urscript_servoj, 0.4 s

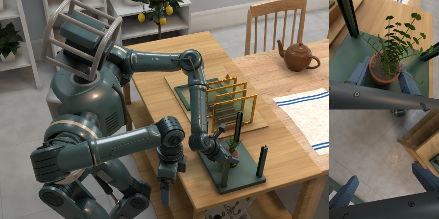R joints -13 128 31 104 -51 93 -150, 380 -330 334, 0 0 -100, 0 100 0, 110. L joints 99 3 -125 88 -119 84 130, 547 79 60, 57 45 -69, 61 -80 -1, 54. Torso joints 349. Base. Camera 522 -1129 1321, -14 74 -66, 98 19 0
servoj([-0.2304, 2.2417, 0.5416, 1.8101, -0.8819, 1.6192, -2.6210]) # right
rq_move(0) # right
servoj([1.7360, 0.0561, -2.1747, 1.5428, -2.0700, 1.4668, 2.2741]) # left
rq_move(130) # left
set_torso([0.349])
set_base([0.000, 0.000, 0.0000])

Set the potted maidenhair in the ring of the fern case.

servoj([1.7313, 0.0548, -2.1767, 1.5395, -2.0731, 1.4648, 2.2756]) # left
rq_move(93) # left
set_base([0.000, 0.000, -0.0001])
